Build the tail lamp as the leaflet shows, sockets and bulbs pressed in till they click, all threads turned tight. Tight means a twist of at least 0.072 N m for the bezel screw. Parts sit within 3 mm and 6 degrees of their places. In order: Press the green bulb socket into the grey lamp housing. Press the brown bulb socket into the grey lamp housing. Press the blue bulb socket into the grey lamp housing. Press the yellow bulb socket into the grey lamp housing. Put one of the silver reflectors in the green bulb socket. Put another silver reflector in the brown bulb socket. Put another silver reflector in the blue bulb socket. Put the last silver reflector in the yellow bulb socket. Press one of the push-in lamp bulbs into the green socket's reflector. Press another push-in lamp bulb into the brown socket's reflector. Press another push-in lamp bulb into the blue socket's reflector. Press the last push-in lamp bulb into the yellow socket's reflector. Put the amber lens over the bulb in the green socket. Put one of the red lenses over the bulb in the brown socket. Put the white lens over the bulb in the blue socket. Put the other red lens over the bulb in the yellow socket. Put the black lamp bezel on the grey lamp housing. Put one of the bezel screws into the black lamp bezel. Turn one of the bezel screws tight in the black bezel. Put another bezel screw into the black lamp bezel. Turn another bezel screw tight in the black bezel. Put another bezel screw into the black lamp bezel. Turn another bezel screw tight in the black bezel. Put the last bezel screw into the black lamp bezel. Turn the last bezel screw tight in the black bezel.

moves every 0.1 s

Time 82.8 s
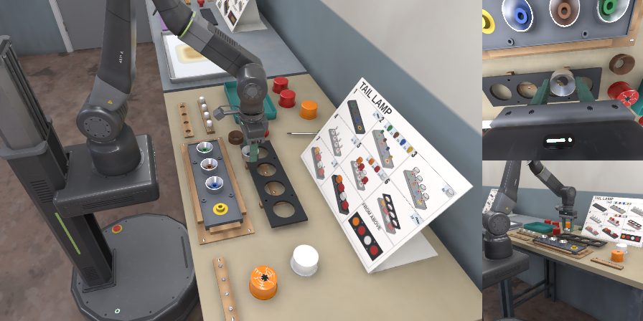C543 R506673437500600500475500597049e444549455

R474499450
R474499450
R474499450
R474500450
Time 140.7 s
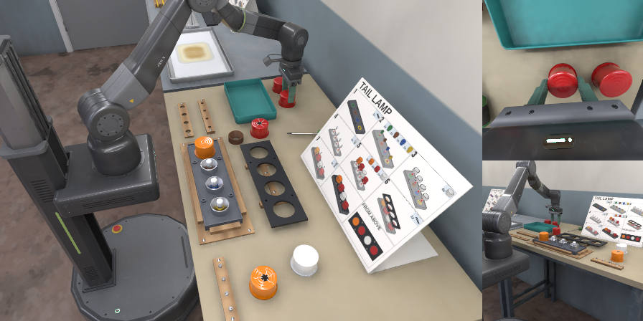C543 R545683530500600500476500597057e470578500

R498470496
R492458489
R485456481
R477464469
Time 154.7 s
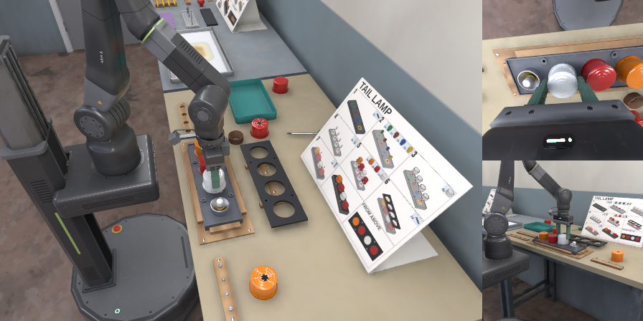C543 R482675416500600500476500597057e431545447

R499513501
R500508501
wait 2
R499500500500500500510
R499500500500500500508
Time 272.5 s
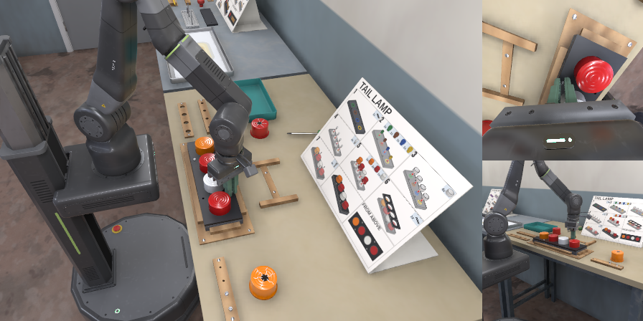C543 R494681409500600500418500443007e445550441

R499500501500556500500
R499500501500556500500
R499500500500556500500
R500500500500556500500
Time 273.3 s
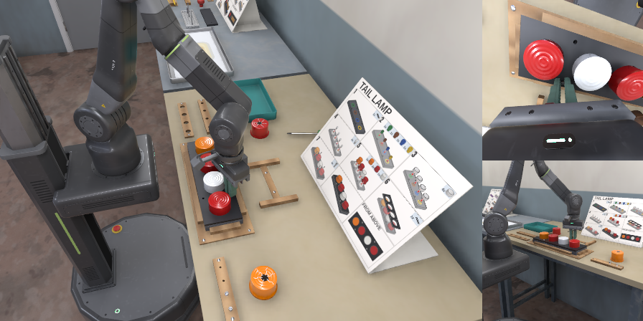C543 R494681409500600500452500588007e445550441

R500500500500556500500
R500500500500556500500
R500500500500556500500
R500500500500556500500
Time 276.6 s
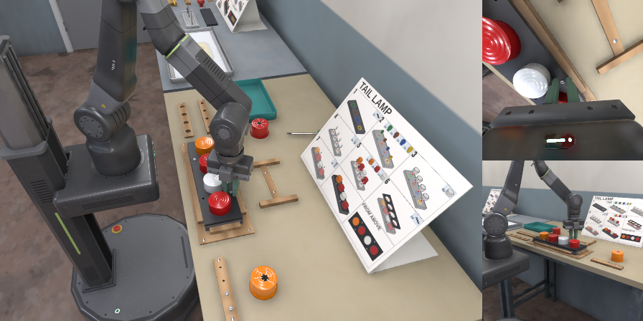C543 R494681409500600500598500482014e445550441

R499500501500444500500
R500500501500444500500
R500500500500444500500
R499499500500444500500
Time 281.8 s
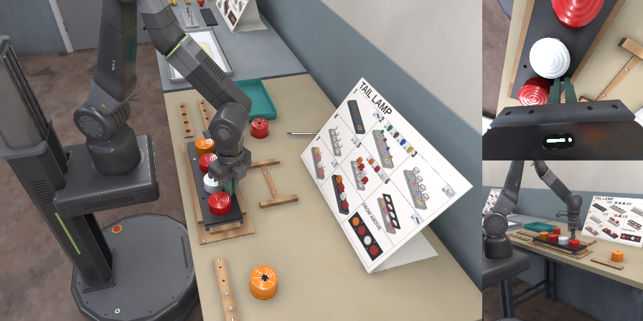C543 R494681409500600500577500564007e445550441

R500500499500552500500
R500500499500552500500
R500500499499552500500
R500500500499552500500
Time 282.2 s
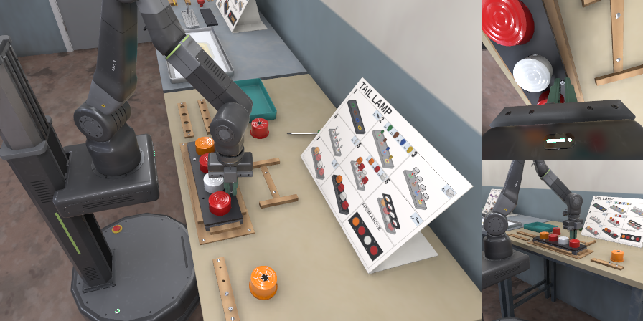C543 R494681409500600500600500492008e446551441

R499500500500552499500
R499500500500552499500
R500500500500541500500
R500500501500520500500
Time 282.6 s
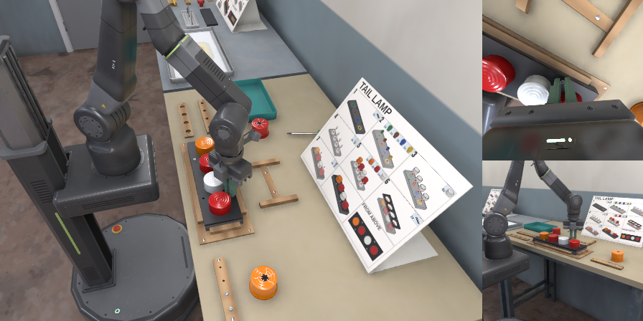C543 R494681409500600500571500429007e446551441

hold
R500500501500501500500
hold
hold
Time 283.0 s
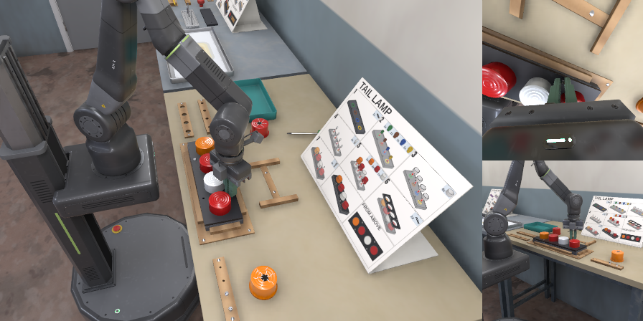C543 R494681409500600500567500426007e446551441

R500500500500500499510
R500500501500500499507
hold
hold
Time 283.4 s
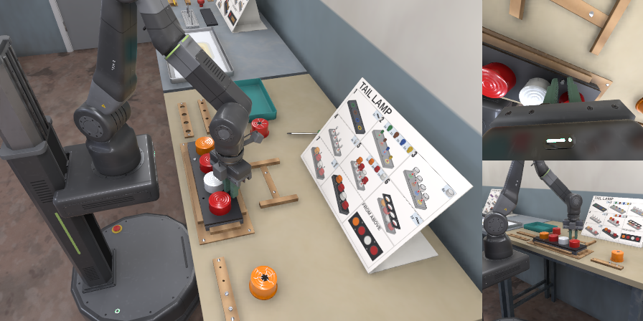C543 R494681409500600500567500426017e445550441

R499499500500487500500
R499499500500465500500
R499499500500450500500
R499499501500445500500
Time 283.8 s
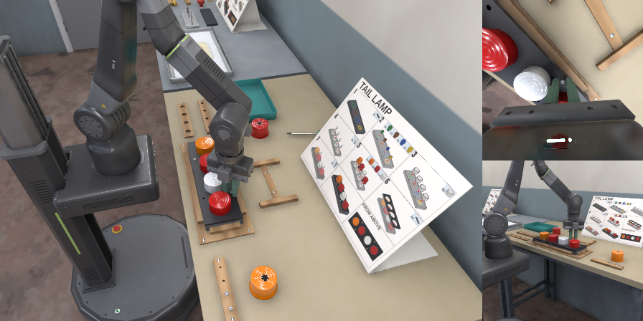C543 R494681409500600500596500471014e445550441

R500499501499444500500
R500499501499444500500
R499499501500457500500
R499500500500479500500
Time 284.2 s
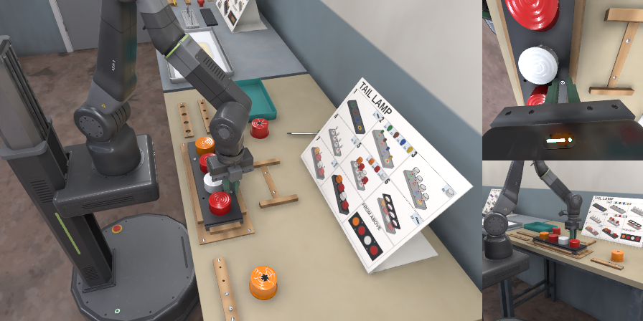C543 R494681409500600500592500539014e445550441

R499500500500494500500
hold
hold
R500499501500501500485
hold
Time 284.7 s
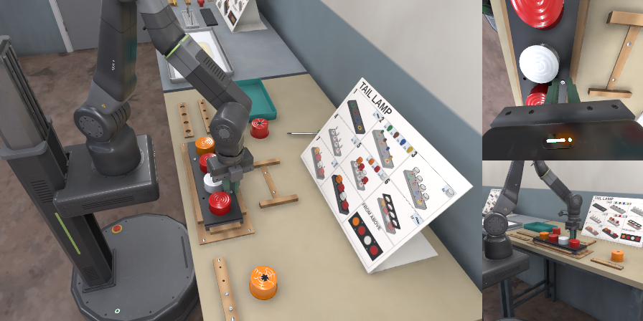C543 R494681409500600500591500541014e445550441

R499500501500500500500
hold
hold
hold
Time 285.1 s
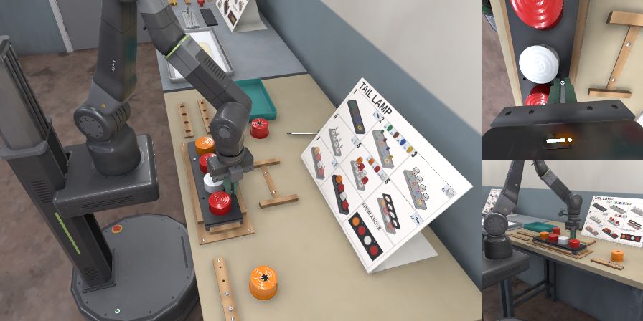C543 R494681409500600500591500541007e445550441

R499499500500512500500
R499499500500533500500
R499499500500547500500
R499499500500552500500
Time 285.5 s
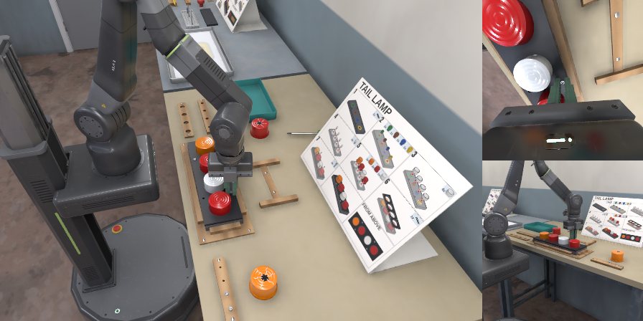C543 R494681409500600500600500492007e445550441

R499499500500554500500
R499500501500554500500
R499500501499543500500
R499500501499526500500
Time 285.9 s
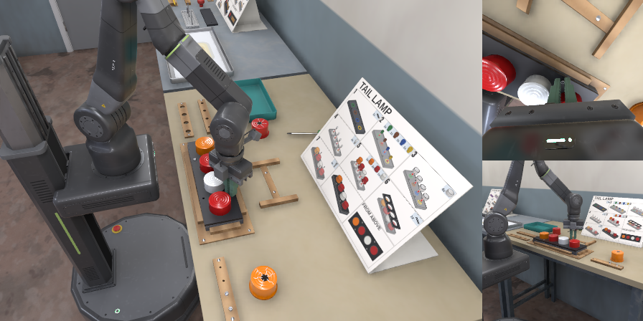C543 R494681409500600500572500430007e445550441

R499500501500512499500
hold
R499499501500501500500
hold
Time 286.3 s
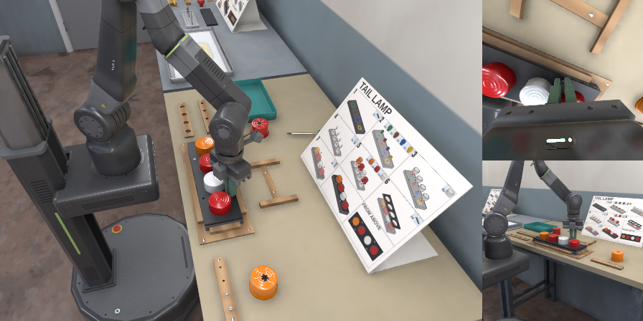C543 R494681409500600500567500426007e445550441

hold
R499499501500521500500
R499499501500543500500
R499500501500551500500
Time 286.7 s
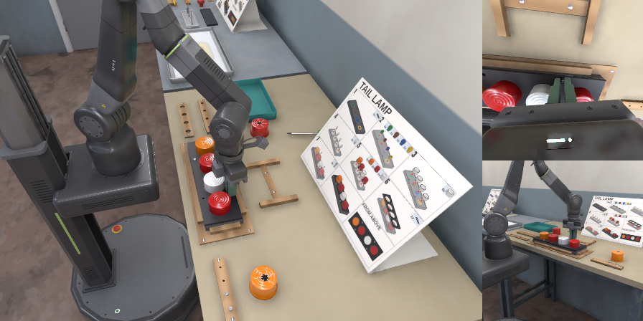C543 R494681409500600500533500406007e445550441

R499500501500549500500
R499500501500535500500
R499500501500518500500
R499500501500507500500
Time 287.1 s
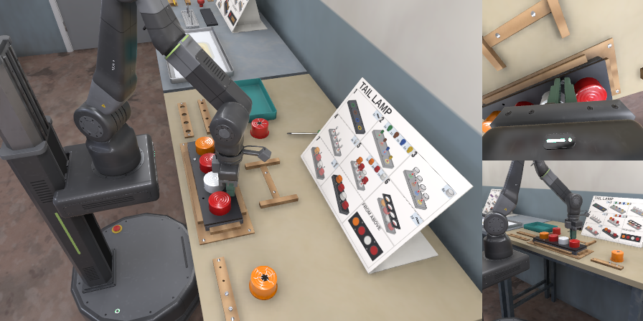C543 R494681409500600500491500400007e445550441

hold
hold
R499499501500500500510
R499499501500500500508
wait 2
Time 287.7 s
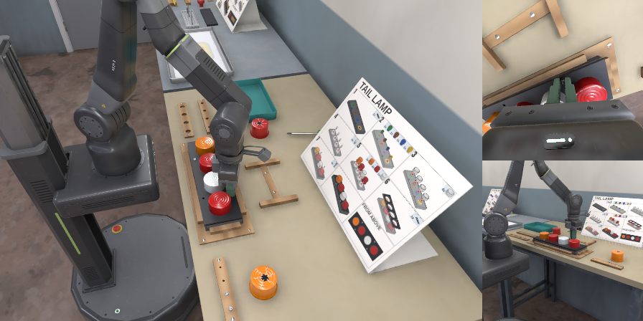C543 R494681409500600500490500401017e445550441

R500500500
R500500500
hold
hold
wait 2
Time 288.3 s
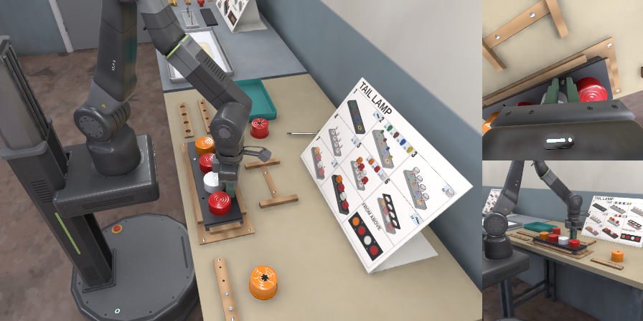C543 R494681409500600500490500401015e445550441

R499499501500477499500
R499499501500454500500
R499499500500445500500
R500499500500444500500
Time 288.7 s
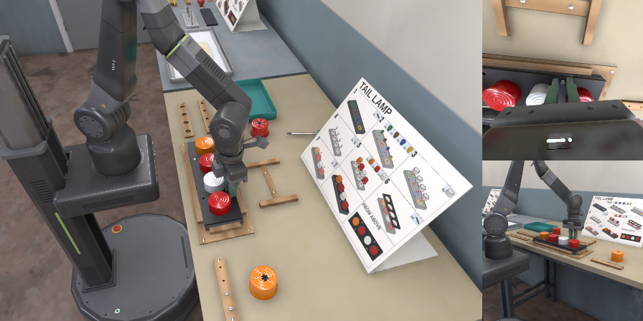C543 R494681409500600500552500414015e445550441

R499498500500444500500
R499496501500448500500
R499486501500467500500
R499476500500487500500
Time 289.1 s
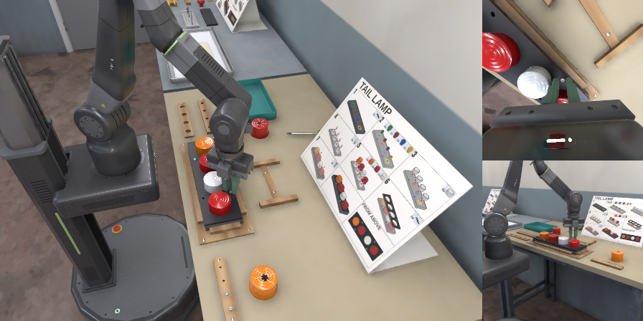C543 R494677409500600500591500459015e443549442

R499472493500493500500
R499476485500490500505
R499484476500486500500
R499492470500483500500
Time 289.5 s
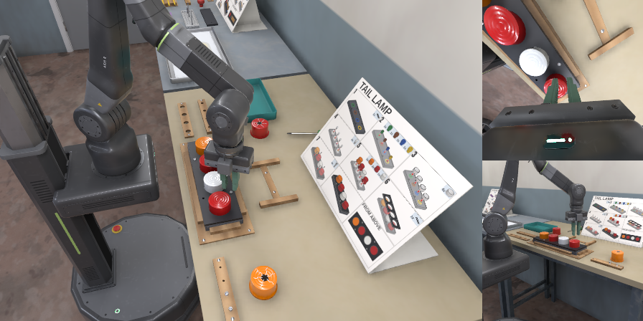C543 R493668401500600500597500476020e437547441

R498497467500482500500
R498499467500482500500
R499499467499482500500
R499499467499482500500
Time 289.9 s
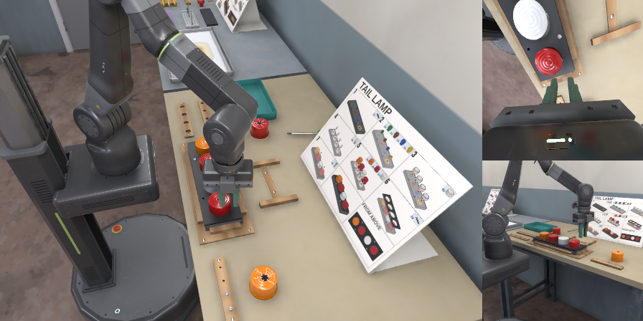C543 R493668386500600500600500503020e440549435

R498499467500481500500
R498499467500481500500
R498500468499482500500
R498499468499482500500
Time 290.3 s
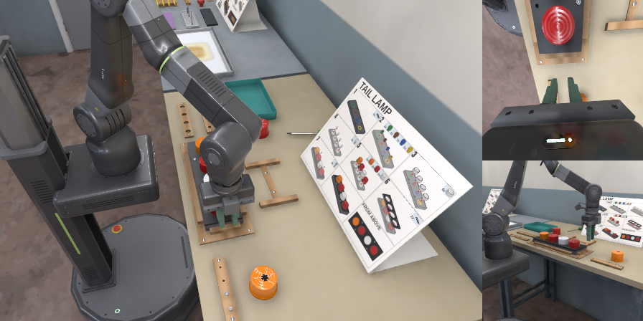C543 R493668372500600500595500530020e443552427

R499499467500482500500
R499499467500482500500
R498500467499482500500
R498500467499482500500
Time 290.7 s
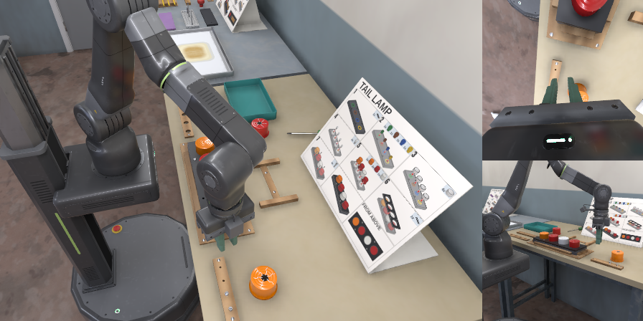C543 R493668357500600500584500555020e446556419

R498501468500482500500
R499503468500482500500
R499508469499482500500
R499513473499482500500
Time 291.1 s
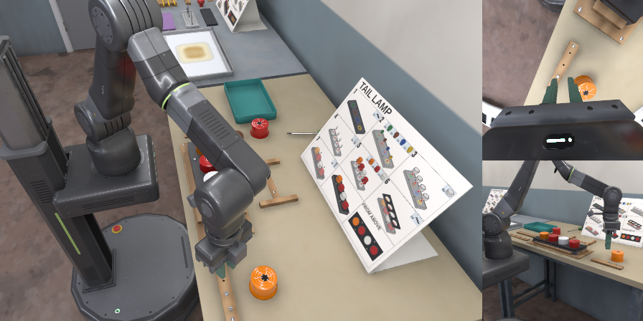C543 R492671343500600500566500575020e448562410

R499517482500486499500
R499517492500490499500
R499511498499494500500
hold
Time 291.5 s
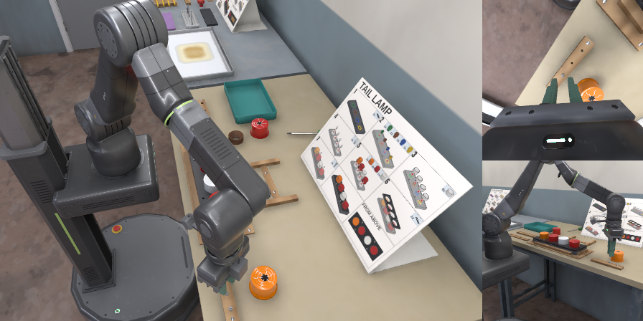C543 R492677339500600500555500583020e451566405

hold
hold
R500501501
R500502501
R499502501
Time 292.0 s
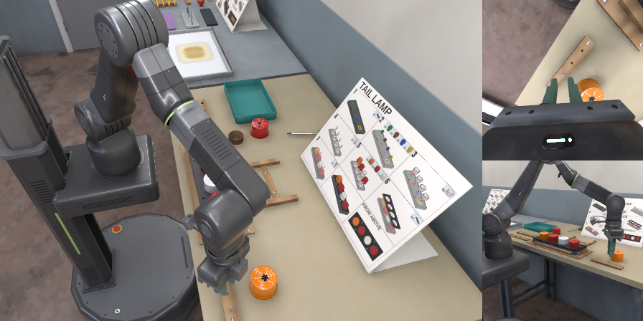C543 R492677339500600500555500583020e451566405

hold
hold
hold
R500510501
R501520501
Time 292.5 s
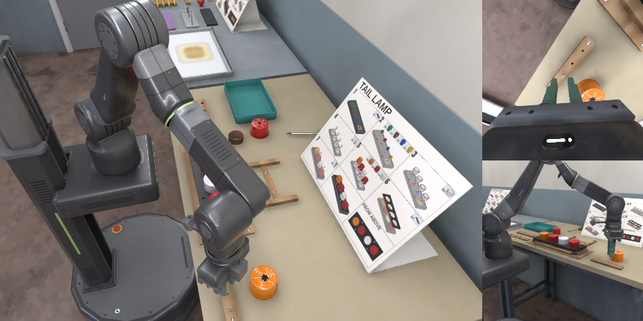C543 R492679339500600500555500583020e452567404

R501521501
R500515502
R499508502
R499502501
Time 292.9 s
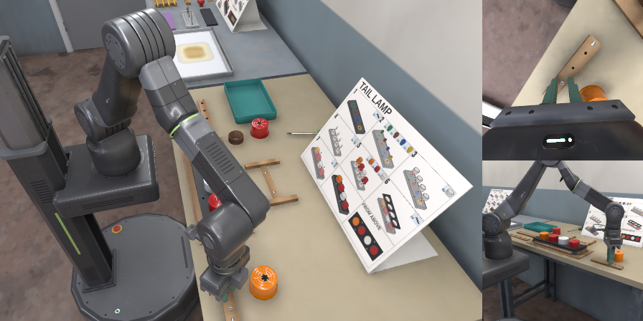C543 R493686340500600500555500583020e454570402

hold
R500499500500500500480
hold
R499499501
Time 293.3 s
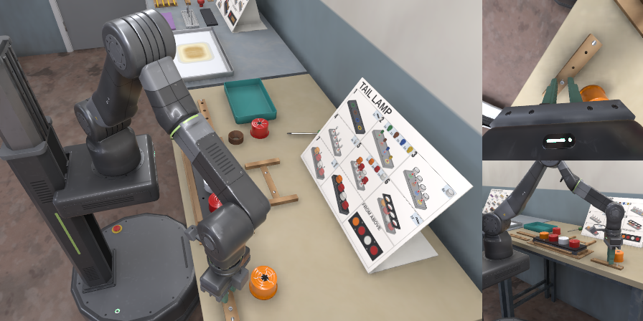C543 R493686339500600500555500583020e454570402

hold
hold
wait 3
R500489501
R500478502500498500500
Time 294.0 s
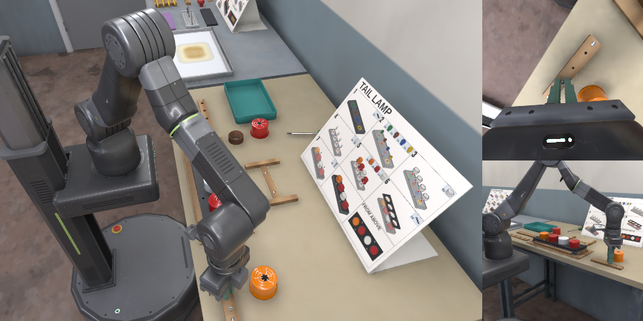C543 R493686340500600500555500583007e454569402

R499466506500492500500
R498459512500486500500
R497461524500483500500
R496470537500482500500
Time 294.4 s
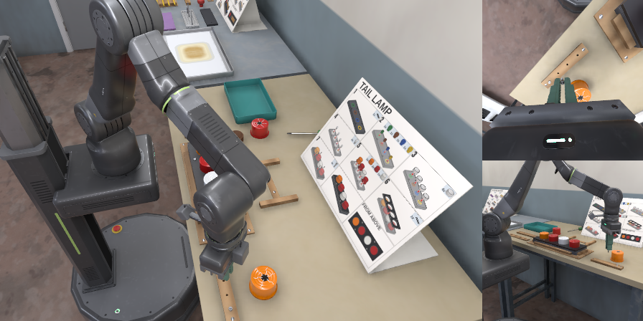C543 R492669345500600500540500592007e448561411

R496482545500482500500
R497492549500482500500
R497498551501482500500
R496499551501482500500
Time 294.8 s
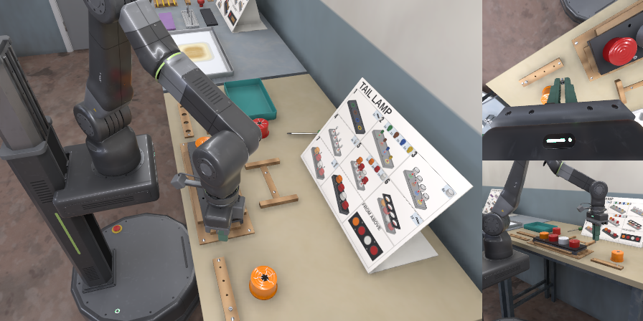C543 R491665365500600500513500599007e442553424

R495499551500483500500
R496499551500483500500
R496500551500482500500
R496500551501482500500
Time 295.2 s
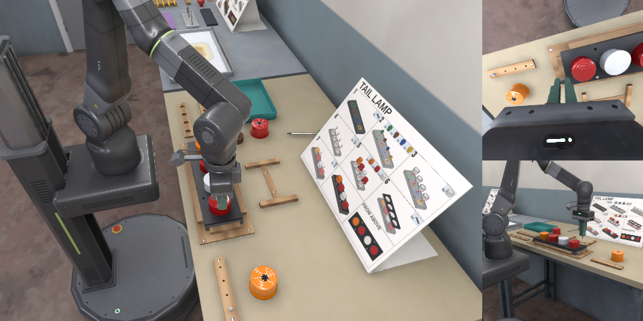C543 R489665387500600499487501599007e436547436

R496499551501482500500
R496499551500482500500
R496500551500482500500
R496500551501482500500
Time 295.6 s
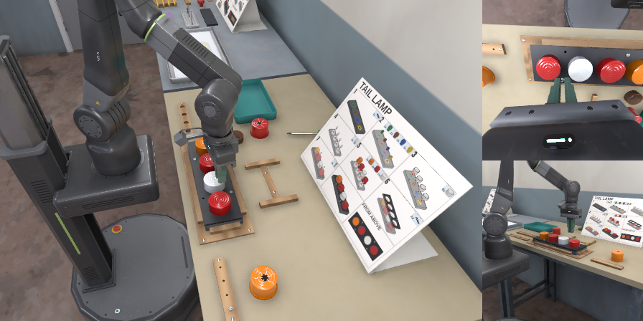C543 R487665409500600499460501592007e429544446

R496500551501482500500
R496499551500482500500
R496500551500482500500
R496502550501482500500
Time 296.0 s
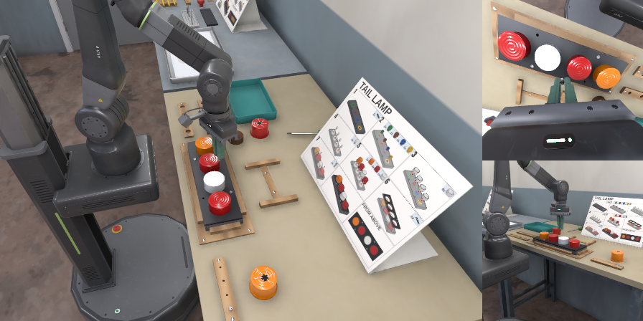C543 R485665431500600499437501578007e422542453

R497508546501483500500
R497514539501485500500
R499519523501491500500
R500519508
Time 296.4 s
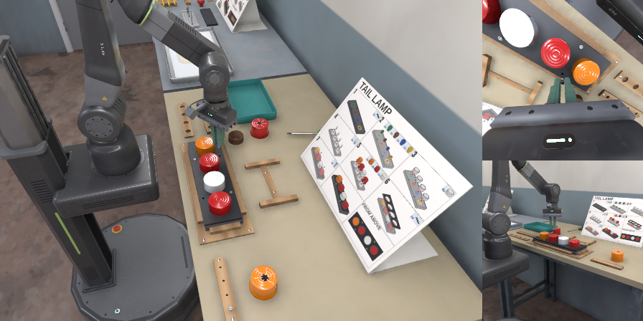C543 R484670447500600500422501563007e423543457

R500512500500499500500
hold
hold
hold
